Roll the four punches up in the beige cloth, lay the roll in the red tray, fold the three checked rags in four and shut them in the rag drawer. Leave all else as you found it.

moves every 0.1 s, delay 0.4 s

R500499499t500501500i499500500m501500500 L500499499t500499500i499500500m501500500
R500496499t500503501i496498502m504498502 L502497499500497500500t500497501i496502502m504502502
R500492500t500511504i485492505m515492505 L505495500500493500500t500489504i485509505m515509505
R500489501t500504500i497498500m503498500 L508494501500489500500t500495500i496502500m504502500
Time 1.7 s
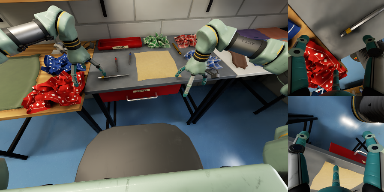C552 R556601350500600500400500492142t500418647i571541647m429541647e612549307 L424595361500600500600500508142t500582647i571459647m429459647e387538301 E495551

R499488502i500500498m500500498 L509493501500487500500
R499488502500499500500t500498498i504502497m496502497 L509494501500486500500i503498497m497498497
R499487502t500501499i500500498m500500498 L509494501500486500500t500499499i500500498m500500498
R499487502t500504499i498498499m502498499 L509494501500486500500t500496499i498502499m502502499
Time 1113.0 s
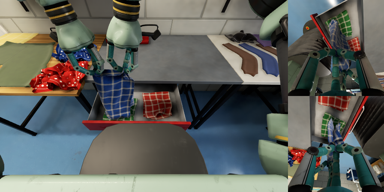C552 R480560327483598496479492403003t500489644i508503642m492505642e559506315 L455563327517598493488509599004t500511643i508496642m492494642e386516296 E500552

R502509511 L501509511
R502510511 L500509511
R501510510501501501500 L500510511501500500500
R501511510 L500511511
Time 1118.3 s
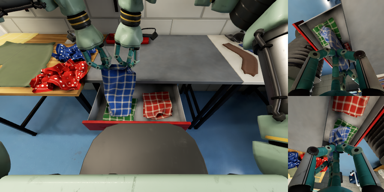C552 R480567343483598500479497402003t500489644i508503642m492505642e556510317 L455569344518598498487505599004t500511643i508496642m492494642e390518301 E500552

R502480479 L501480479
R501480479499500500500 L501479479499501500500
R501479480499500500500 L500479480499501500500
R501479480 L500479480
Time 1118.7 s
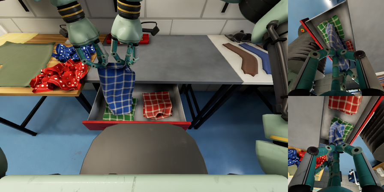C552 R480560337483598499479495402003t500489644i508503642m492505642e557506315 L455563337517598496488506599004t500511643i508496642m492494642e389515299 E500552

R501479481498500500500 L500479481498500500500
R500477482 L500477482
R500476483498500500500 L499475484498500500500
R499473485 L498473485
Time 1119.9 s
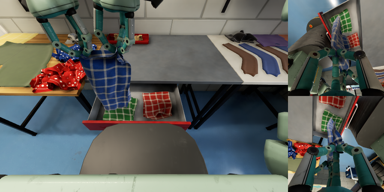C552 R479537321483598494480491402003t500489644i508503642m492505642e555493306 L454540321517598492488511599004t500511643i508496642m492494642e388503289 E500552

R496496481497499500500 L494496481497501500500
R495498479497499501500 L494498480
R495498478496499501500 L494498478497500500500
R495499476496499501500 L494499476497500501500
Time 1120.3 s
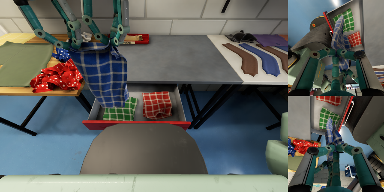C552 R477531317483598491480488403003t500489644i508503642m492505642e553490304 L452534317517598489489513598004t500511643i508496642m492494642e388501286 E500552

R495499475495499501500 L494499475497500501500
R494500473495499502500 L494499473497501501500
R494500472495499502500 L494499472497501500500
R494500471494499502500 L493499471497501500500
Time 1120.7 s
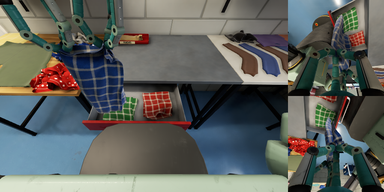C552 R475531310482598488481484403003t500489644i508503642m492505642e552490304 L450533311517597486489516598004t500511643i508496642m492494642e385501283 E500552

R494500470494499502500 L493500470497500500500
R493500469494499502500 L492500468496500500500
R493500469494499502500 L493500469
R496500477495499502500 L495500476497501500500
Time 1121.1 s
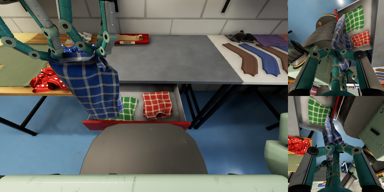C552 R472531302481597482482479404003t500489644i508503642m492505643e551491304 L448534302517597483490519598004t500511643i508496642m492494642e381503280 E500552

hold
hold
R501499498
hold
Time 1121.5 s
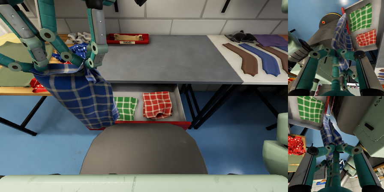C552 R470531292479595476484473405003t500489644i508503642m492505643e550492305 L445534292517596479490523597004t500511643i508496642m492494642e377504276 E500552

hold
hold
hold
hold
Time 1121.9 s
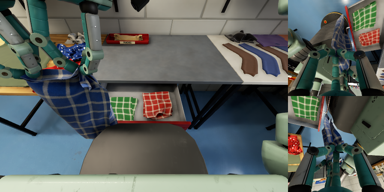C552 R470531290478594474484471406003t500489644i508503642m492505643e551492306 L445534290517596478491524597004t500511643i508496642m492494642e377505276 E500552

hold
hold
hold
hold
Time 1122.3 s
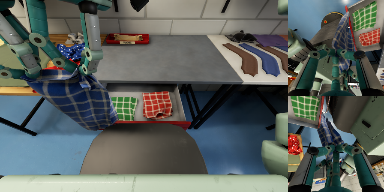C552 R469531290478594474484471406003t500489644i508503642m492505643e550492306 L444534290517596478491524597004t500511643i508496642m492494642e377505276 E500552

hold
hold
hold
hold
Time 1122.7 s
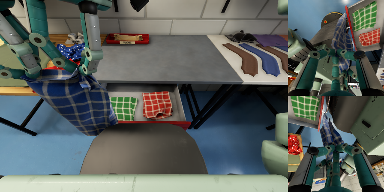C552 R469531290478594474484471406003t500489644i508503642m492505643e550492306 L444534290517596478491524597004t500511643i508496642m492494642e377505276 E500552

hold
hold
hold
hold
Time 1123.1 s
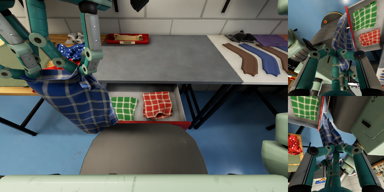C552 R469531290478594474484471406003t500489644i508503642m492505643e550492306 L444534290517596478491524597004t500511643i508496642m492494642e377505276 E500552

hold
hold
hold
hold
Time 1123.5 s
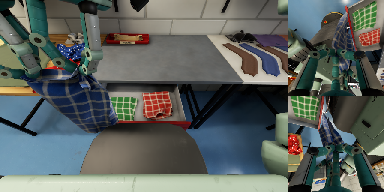C552 R469531290478594474484471406003t500489644i508503642m492505643e550492306 L444534290517596478491524597004t500511643i508496642m492494642e377505276 E500552

hold
hold
hold
hold
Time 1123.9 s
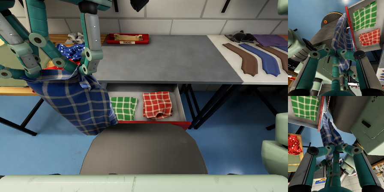C552 R469531290478594474484471406003t500489644i508503642m492505643e550492306 L444534290517596478491524597004t500511643i508496642m492494642e377505276 E500552

hold
hold
hold
hold
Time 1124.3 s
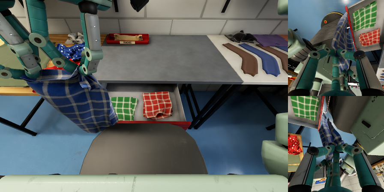C552 R469531290478594474484471406003t500489644i508503642m492505643e550492306 L444534290517596478491524597004t500511643i508496642m492494642e377505276 E500552

hold
hold
hold
R501505496 L501504497
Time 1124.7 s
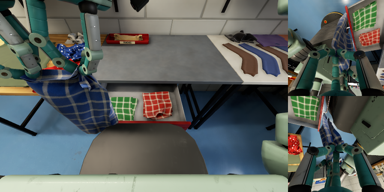C552 R469531290478594474484471406003t500489644i508503642m492505643e550492306 L444534290517596478491524597004t500511643i508496642m492494642e377505276 E500552

R501510494 L501510495
R501515493 L501514494
R501516494 L501516495500500501500e495506499
R501517496 L501516496
R501517497 L501517497
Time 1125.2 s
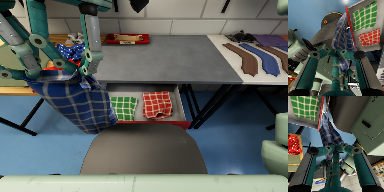C552 R469533289478594474484471406003t500489644i508503642m492505643e551493306 L444535290517596478491524597004t500511643i508496642m492494642e376505276 E500552

R501518499 L501518499
R501518501 L501518502
R502518503 L502518504
R502517505 L502517505
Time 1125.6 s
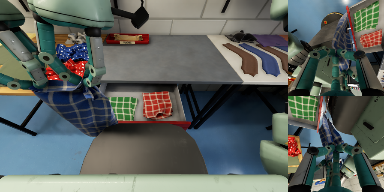C552 R469538288478594474484471406003t500489644i508503642m492505643e551495308 L444541289516596478491524597004t500511643i508496642m492494642e375507276 E500552

R503513507 L502513506
R503508508501500500500 L502508507
R503504509 L503504509501499500500
R504502511502500500500 L503502511
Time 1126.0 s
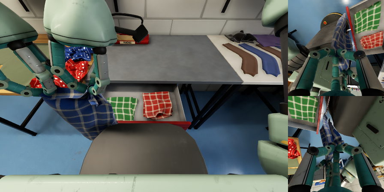C552 R469545289478594474485470406003t500489644i508503642m492505643e551499311 L445547290516596478491524597004t500511643i508496642m492494642e374510277 E500552

R504501513502500499500 L504501513502499500500
R505500515503500499500 L504501515502500500500
R505500516504501499500 L505500517503500500500
R505500517504501499500 L505500518503500500500
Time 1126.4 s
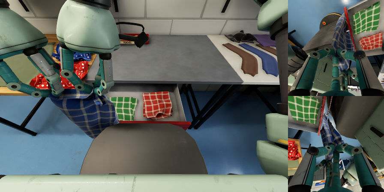C552 R470547292478594475484471405003t500489644i508503642m492505643e552500312 L445549293516596478490523597004t500511643i508496642m492494642e374511279 E500552

R506500518504501499500 L505499518504499500500
R506500519504501499500 L505500519
R506499519505501499500 L506500519503499500500
R506500518505501499500 L506500519503499501500
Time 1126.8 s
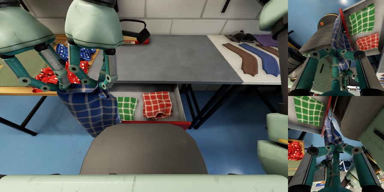C552 R471548298479595478484475405003t500489644i508503642m492505642e553500311 L446550298517597481490521597004t500511643i508496642m492494642e376511281 E500552

R506500518504501499500 L505500518503500500500
R506500517504500499500 L505501517503500500500
R505501516503500499500 L504502516503500500500
R505502516503500499500 L504502515
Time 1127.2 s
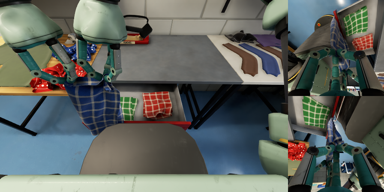C552 R472548305480597483482480404003t500489644i508503642m492505642e554499311 L448550305517597484489518598004t500511643i508496642m492494642e378511284 E500552

R505503515503501499500 L505503515502499500500e507497506
R506503515503501499500 L505503516502499500500e507498507
R506504515503501499500 L505504515
R506504515 L505504515502500500500
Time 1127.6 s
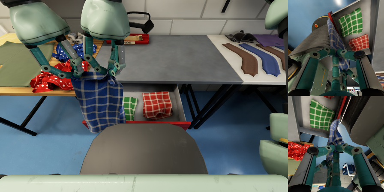C552 R474549311481597487482483403003t500489644i508503642m492505642e554499311 L449551311517598487489515598004t500511643i508496642m492494642e380511286 E500552

R505505515503500500500 L505505515502500500500
R505506515503500500500 L505506516503500501500
R505507515503500499500 L504506516
R505507515503501499500 L504507515502499500500
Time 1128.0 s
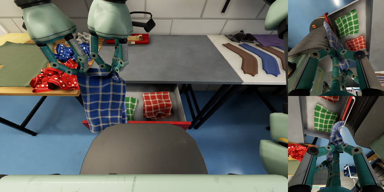C552 R475550316482598490481486403003t500489644i508503642m492505642e555499311 L450553316517598488489514598004t500511643i508496642m492494642e382510288 E500552

R505507514 L504507514502499500500
R504506513502501500500 L504507513
R503504509502500500500 L503504509
R503502505 L502502505
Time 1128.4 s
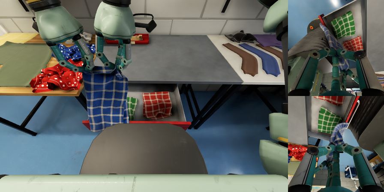C552 R476553321483598493480489403003t500489644i508503642m492505642e555501312 L452555322517598491488511599004t500511643i508496642m492494642e384511291 E500552

R502500501 L501500501
hold
hold
R502501503 L501501504501500500500
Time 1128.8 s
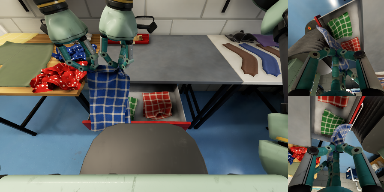C552 R477555325483598495480491402003t500489644i508503642m492505642e556502312 L452557326517598492488510599004t500511643i508496642m492494642e385512293 E500552

R503504508501500500500 L502504508
R503507512 L503507512
R503508514502501500500 L503508514502500500500
R503508514 L502508514
R503508513 L502508513
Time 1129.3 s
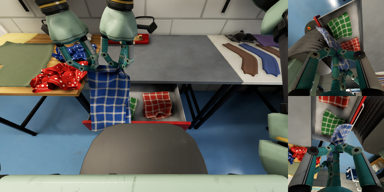C552 R477555326483598495480492402003t500489644i508503642m492505642e556502313 L452558326517598493488510599004t500511643i508496642m492494642e385512293 E500552

R503509512502500500500 L502509512
R503509512 L502509513501500500500
R503510513 L502510513502499500500
R503510513501500500500 L502510512
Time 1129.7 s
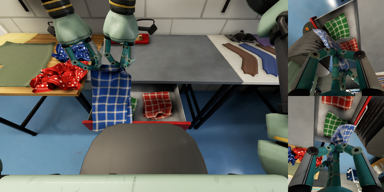C552 R478558331483598497479493402003t500489644i508503642m492505642e556504314 L453561331517598494488508599004t500511643i508496642m492494642e386514295 E500552

R503511512 L502511512
R503511512501500500500 L502511512
R503511512 L502512512501500501500
R502511512502501500500 L502512512502500501500
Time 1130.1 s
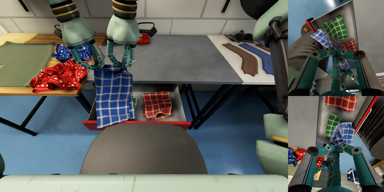C552 R478562335483598498479494402003t500489644i508503642m492505642e556506315 L454564336517598495488507599004t500511643i508496642m492494642e387516298 E500552

R502512511 L502511512
R502512511 L502511511
R503512511501500500500 L502512511501500500500
R503512511502500500500 L502512511502500500500
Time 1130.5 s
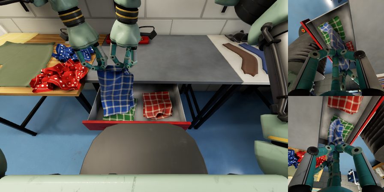C552 R479566340483598499479495402003t500489644i508503642m492505642e555509317 L454568340517598496487506599004t500511643i508496642m492494642e389518300 E500552

R503512510 L501512511
R502512510 L501512510502499500500
R502512510502500500500 L501512510
R502512510 L502512509502499500500
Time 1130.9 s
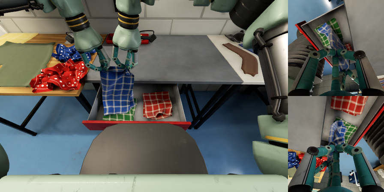C552 R479570344483599500479497402003t500489644i508503642m492505642e555512318 L454573344517599497487505599004t500511643i508496642m492494642e390520302 E500552

R502512510 L502513509
R502512510502501500500 L502513509502500500500
R502513509 L501513510
R502513509502501500500 L501513509502500500500
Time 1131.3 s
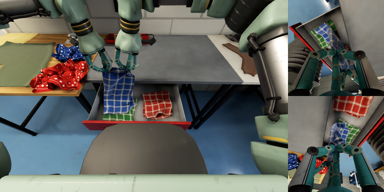C552 R479575347483598502479498402003t500489644i508503642m492505642e555515320 L455577348517599499487503599004t500511643i508496642m492494642e391522304 E500552

R502513509 L501513509
R502513509502500500500 L501513509
R502513509502500500500 L501513509502500500500
R502514508502500500500 L501513509
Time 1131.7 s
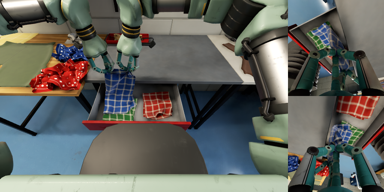C552 R479579351483598504478500402003t500489644i508503642m492505642e554518321 L455582351517599501487502599004t500511643i508496642m492494642e391525305 E500552

R502514508502500500500 L501514508502499500500
R502514508502500500500 L501514508502499500500
R502514508 L501514508
R501513507502501500500 L500513507502500501500
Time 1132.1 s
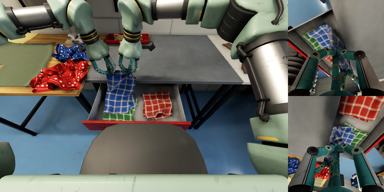C552 R480584354483598505478502402003t500489644i508503642m492505642e554521322 L455586355517598502487500599004t500511643i508496642m492494642e392528307 E500552

R501509505 L500510505
hold
L501500500501500500500
hold
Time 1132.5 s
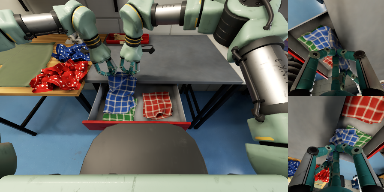C552 R480589357483598507478503402003t500489644i508503642m492505642e553524323 L455591358517598504486498599004t500511643i508496642m492494642e393531308 E500552

hold
hold
R501499499
R501500497 L500500498
